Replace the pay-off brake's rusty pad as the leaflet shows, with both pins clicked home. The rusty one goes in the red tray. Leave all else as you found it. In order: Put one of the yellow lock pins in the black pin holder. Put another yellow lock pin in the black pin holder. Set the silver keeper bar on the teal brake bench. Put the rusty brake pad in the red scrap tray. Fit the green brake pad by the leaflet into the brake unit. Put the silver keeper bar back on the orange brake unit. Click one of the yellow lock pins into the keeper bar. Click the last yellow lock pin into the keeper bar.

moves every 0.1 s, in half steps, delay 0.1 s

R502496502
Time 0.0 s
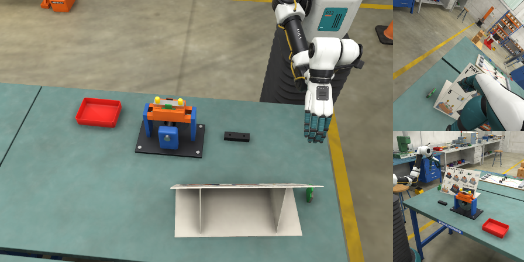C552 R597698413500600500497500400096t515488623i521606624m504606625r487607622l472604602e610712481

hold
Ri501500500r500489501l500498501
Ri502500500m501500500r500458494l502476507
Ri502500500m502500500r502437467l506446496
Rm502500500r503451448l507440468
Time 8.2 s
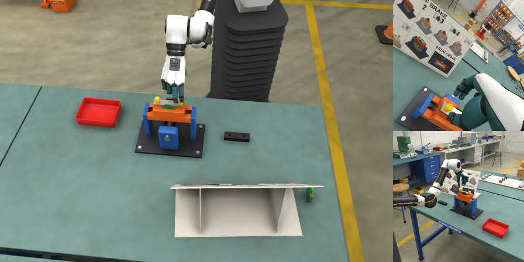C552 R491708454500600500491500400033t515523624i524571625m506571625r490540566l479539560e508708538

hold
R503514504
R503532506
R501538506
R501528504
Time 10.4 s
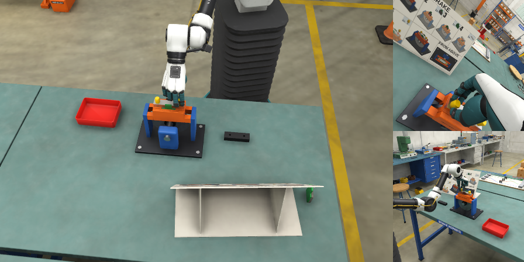C552 R491717454500600500491500400013t515531625i524559626m506559626r490540566l479539560e507714541

Rt502526490i498488495m500489494l501500497
R503494504t502524491r500500497
R503488504r500500497l501501498
R503480504l501500498
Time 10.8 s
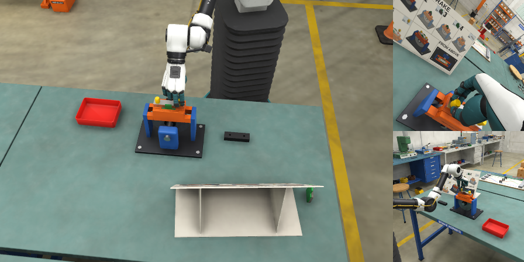C552 R491717454500600500491500400009t516534624i524558625m507558625r490540563l479539557e507714541

R503474504r500500497l500500498
R503468504l500500498
R503456504r500501497l500500498
R507446503
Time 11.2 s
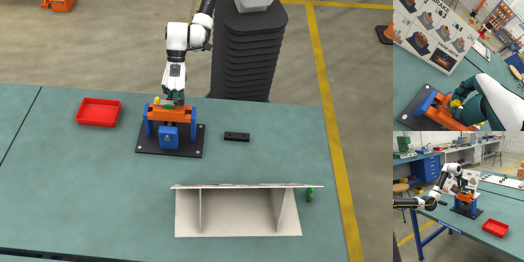C552 R491714454500600500491500400009t515534624i524559625m507559625r490540560l479540554e507713541

R531458502500498500500t503523491r500501498l500501498
R557488499500494502500
R581520496500490502500r500501498
R593544496500488500500
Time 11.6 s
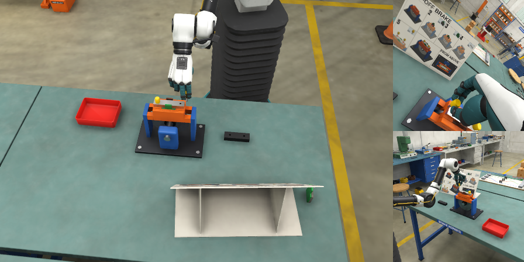C552 R499708454499600500494500400009t516534624i525559625m507559625r490541557l478541552e512709538

R597556497500488500500m498488494r499501499l500501499
R598560499500488500500
R598562499500488500500
R595562498500488500500
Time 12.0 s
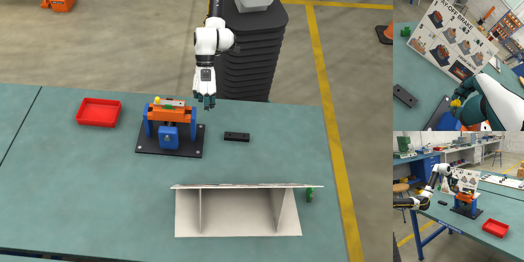C552 R519720453500600500503500400008t516535624i524559625m505558625r490542556l478542551e524718540

R593562498500488500500m500490495r500501500
R595564498500488500500
R595564498500490500500
R591564498500490498500
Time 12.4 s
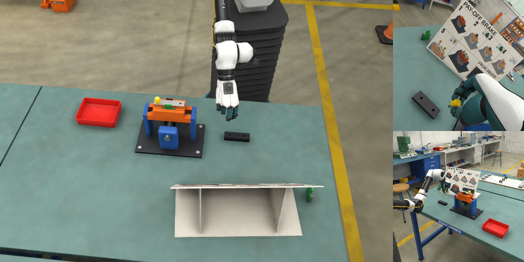C552 R538734452499600500512500401008t516535624i524559625m505558625r490543556l478542551e536724544

R575564499500490498500
R555560499
R531548500500496500500
R511530502
